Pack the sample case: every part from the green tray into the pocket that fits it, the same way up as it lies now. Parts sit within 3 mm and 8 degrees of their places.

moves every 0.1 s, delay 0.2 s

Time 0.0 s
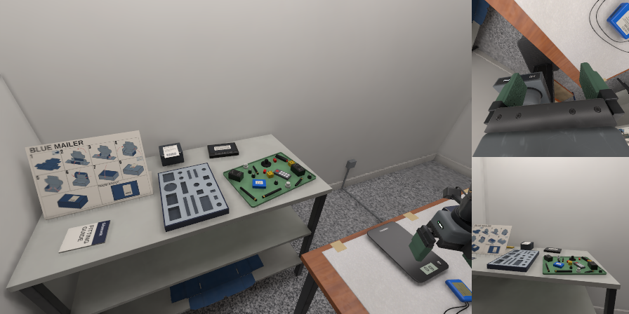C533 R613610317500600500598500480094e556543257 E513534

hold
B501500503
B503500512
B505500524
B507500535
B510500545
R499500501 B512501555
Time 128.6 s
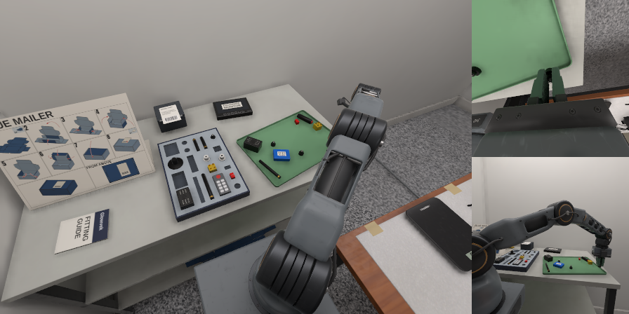C550 R609653406500600500594500533010e567580336 E479550

R453497476
R453499476500499500500
R453500477
R453500477499499501500
R454500477499499501500
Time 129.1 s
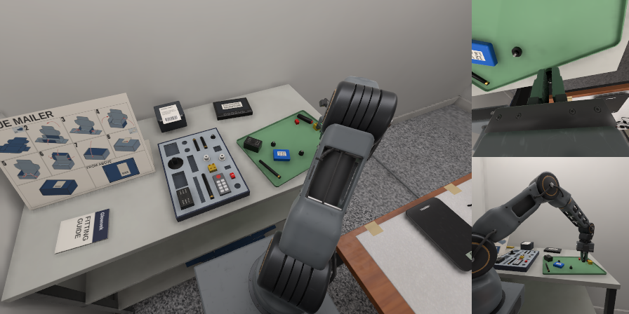C550 R585648393500600500594500534010e553558325 E479550

R453500476500499500500
R453500476500498500500
R453500477
R453500477499499501500
R453500477
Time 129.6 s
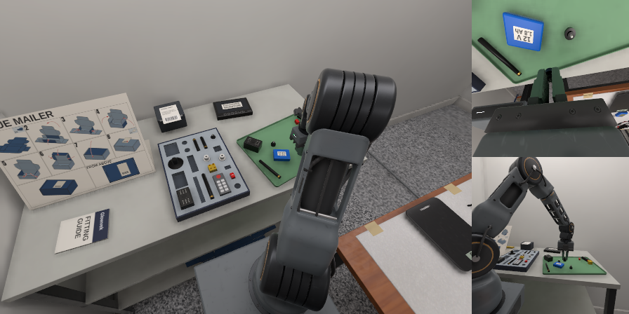C550 R559648379500600500593500537010e541547314 E479550

R454500477
R453500477500499501500
R453500477
R453500477500499500500
R453501478
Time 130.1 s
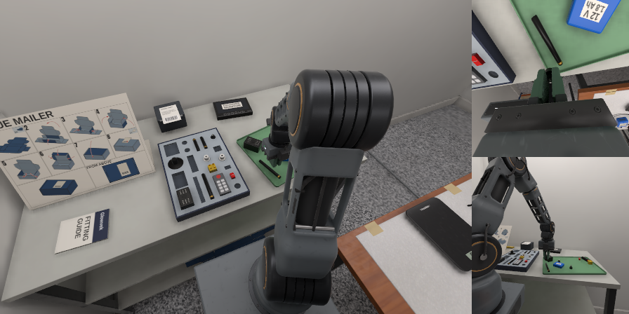C550 R533648366500600500592500538010e531541303 E479550

R456504479499499501500
R460507481
R470510486
R480513491
R489511496
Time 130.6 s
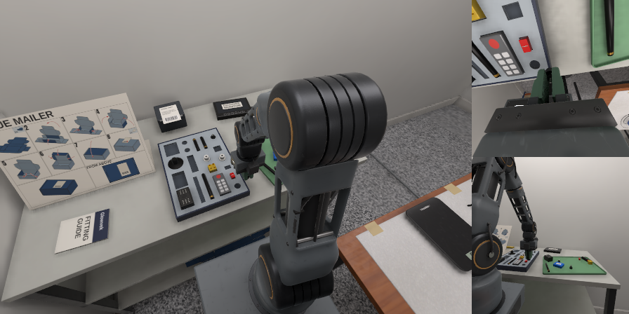C550 R509650353500600500592500540010e524539296 E479550

R495508499
R499505499
R500503500
R500502500
hold
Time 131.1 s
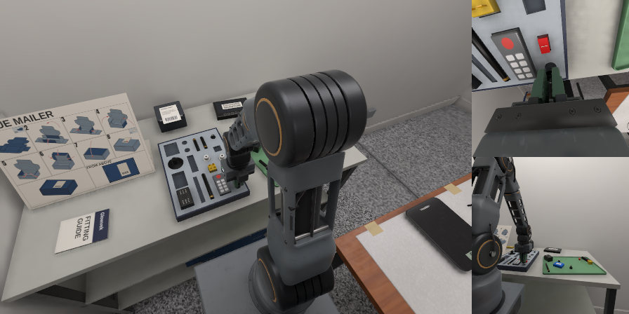C550 R503655350500600499592501539010e522541299 E479550

hold
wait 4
R500501501
R500504501
R500505501
R500505500
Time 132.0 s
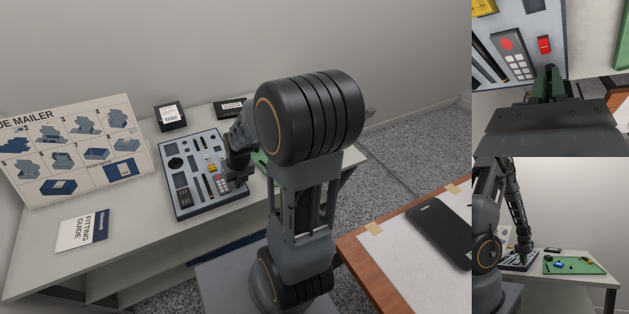C550 R503656351500600499592501539010e521541300 E479550

R500506500
R500506500
R500505500
R500504500
hold
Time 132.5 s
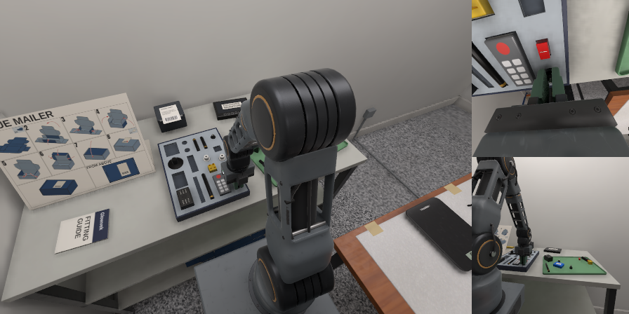C550 R503659351500600499592501539010e521542302 E479550

hold
R500500500500499500517
hold
hold
hold
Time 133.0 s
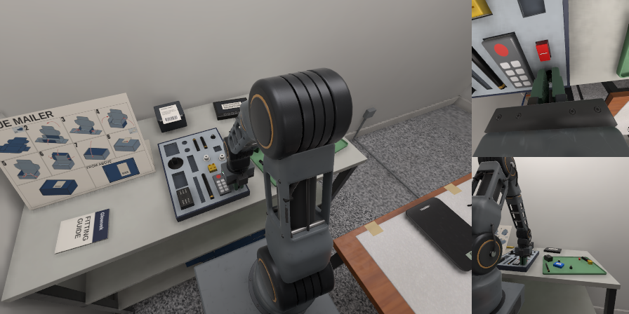C550 R503660351500600499592501540010e520542303 E479550

hold
hold
hold
R501495500
R501487500
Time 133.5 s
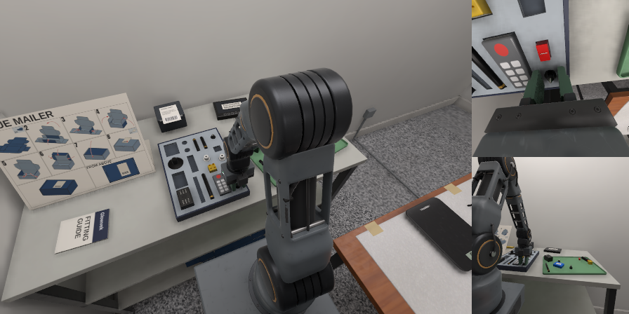C550 R503660351500600499592501540027e520542303 E479550

R510482506500501500500
R525480517
R537485524
R543494527500501500500
R546500530500502499500
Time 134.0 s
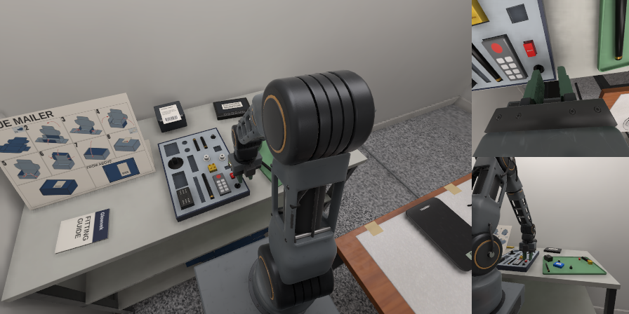C550 R510652356499600499592501539027e524540299 E479550

R546501530500502499500
R546500530
R546500530501502499500
R547501530
R547501530500502500500
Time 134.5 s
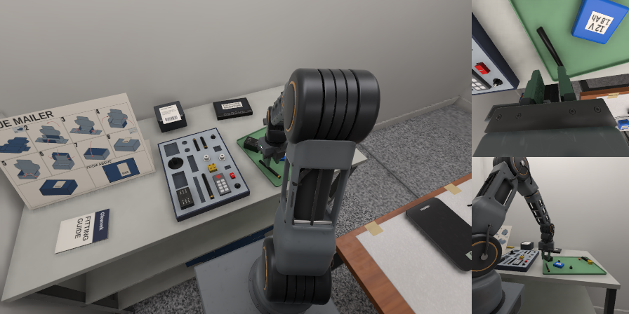C550 R535651372499600499593501537027e531544309 E479550

R545501529500502500500
R545501529
R539503525501501499500
R531506520
R521507514
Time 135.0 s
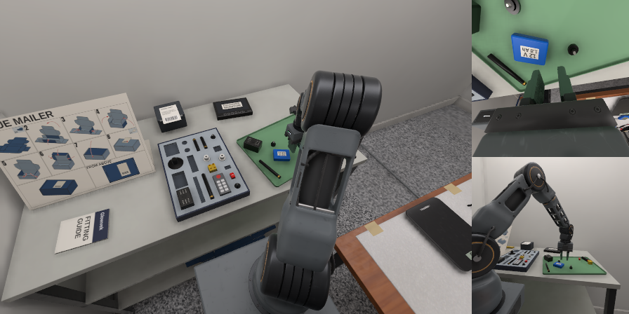C550 R560651389499600499594501534027e542552321 E479550

R512508508
R505506503
R501504502
R500503501
hold
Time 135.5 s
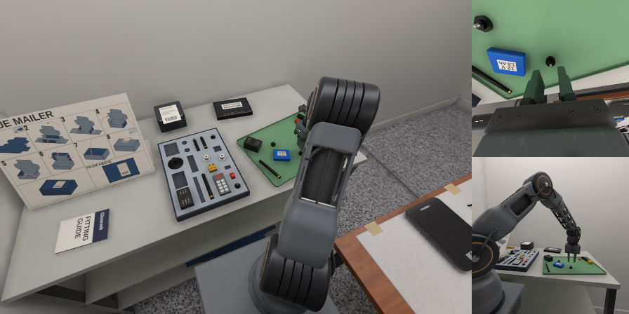C550 R568655394500600500594500533027e547558327 E479550

hold
hold
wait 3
R500505500
R500511500
R500516500
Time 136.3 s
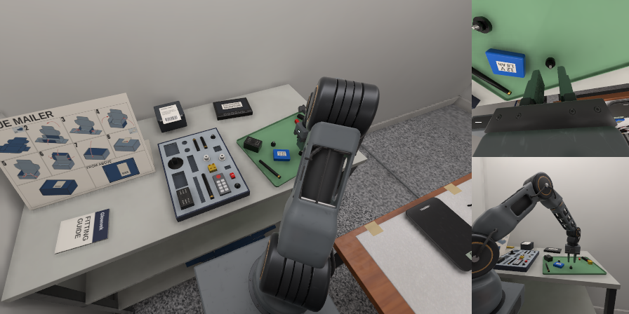C550 R568655394500600500594500533027e547558327 E479550

R500518500
R500515499
R500509500
R500504500
hold
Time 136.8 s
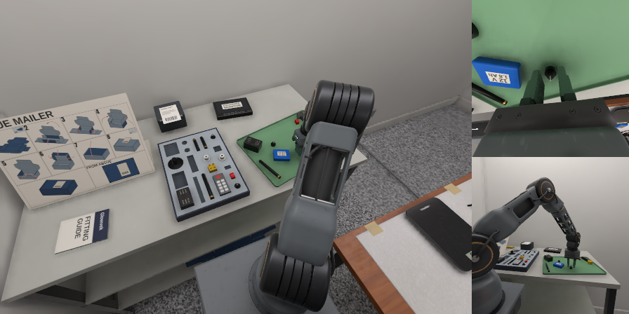C550 R568664394500600500594500533027e548561330 E479550

R500500500
hold
R500500500500500500473
hold
hold
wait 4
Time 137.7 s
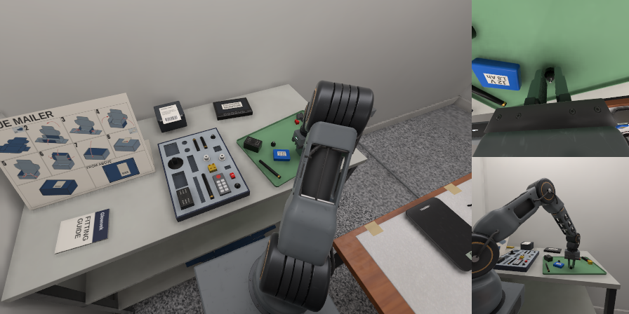C550 R568664394500600500594500533013e548562331 E479550

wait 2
R500499500
R500497500
R500491500
R498483500
R490472500
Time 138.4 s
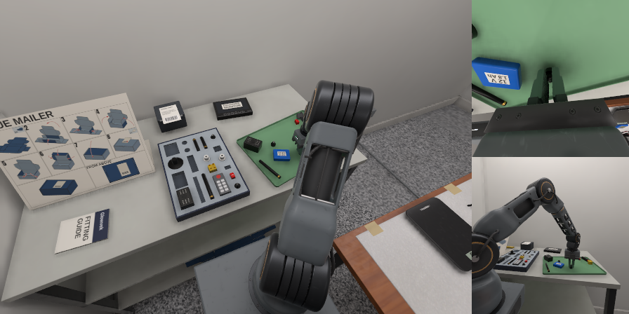C550 R568663394500600500594500533010e548562330 E479550

R480465500
R465473499
R453484500
R448494501499499500500
R447498500
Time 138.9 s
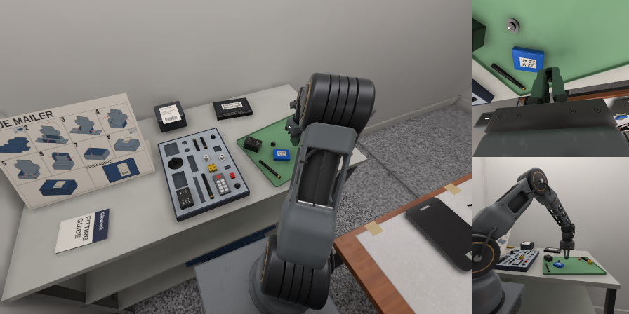C550 R556649394500600500594500533010e542555324 E479550

R446500500500499501500
R446500500
R447500500500499500500
R447500500500498500500
R446500500
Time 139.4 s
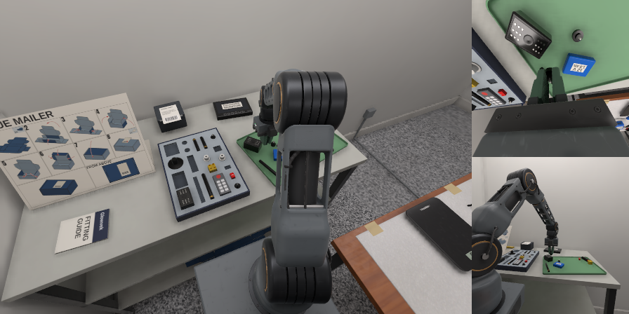C550 R527648393500600500594500535010e530552323 E479550

R447500500500499501500
R446501500500499501500
R447501500500499500500
R447500500500498500500
R447500500
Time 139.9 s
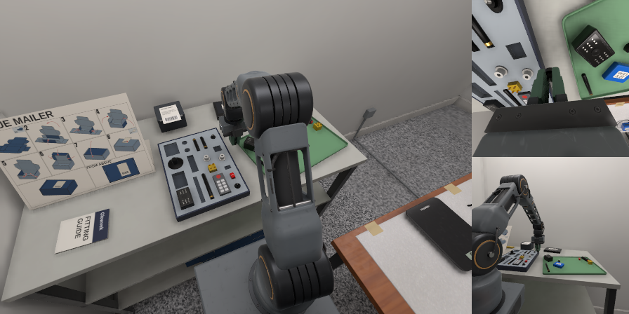C550 R496648393500600500593500537010e518554324 E479550

R447500500
R447501500500499501500
R448503500
R453506500
R463510500
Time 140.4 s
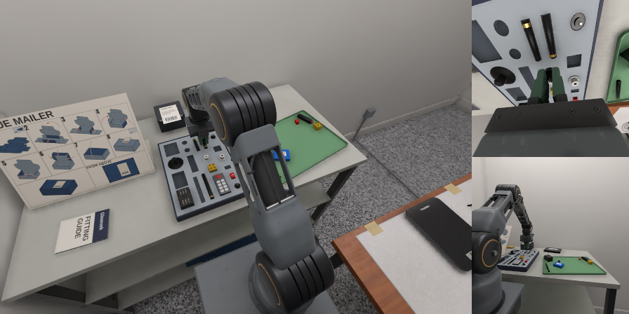C550 R467648393500600499592500540010e504560326 E479550

R476513500
R488512500
R495509500
R499505500
R500503500
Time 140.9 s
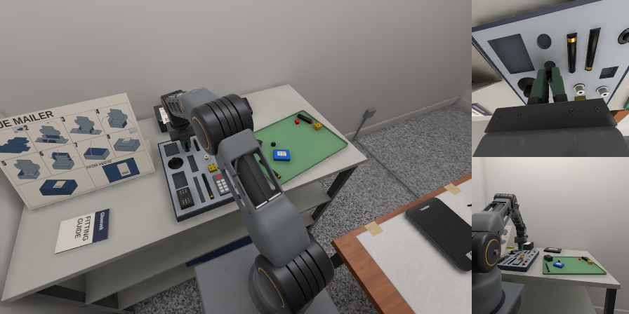C550 R452654392500600499592500540010e495569329 E479550

R500502500
hold
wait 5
R501501500
R501504501
R500506501
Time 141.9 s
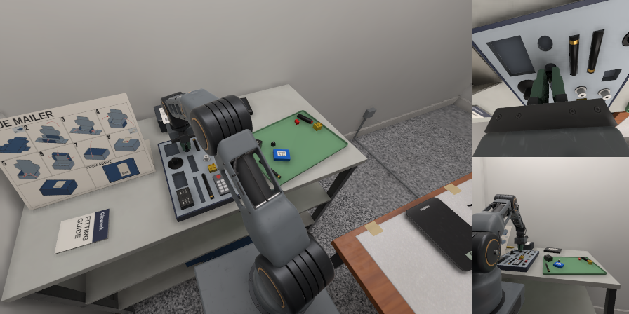C550 R452655392500600500592500540010e495570329 E479550

R500506500
R500505500
R500505500
R500506500
R500504500
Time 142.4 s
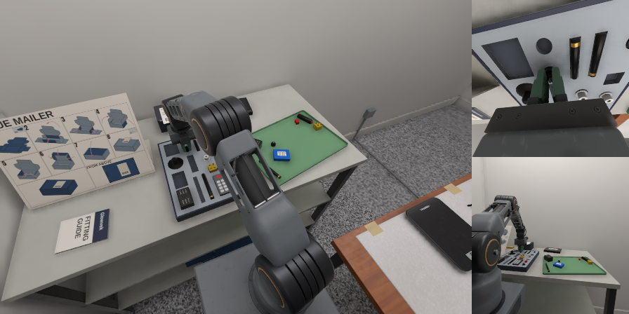C550 R452658393500600500592500540010e494571330 E479550

hold
hold
R500500500501499500517
hold
R500500500500500500500
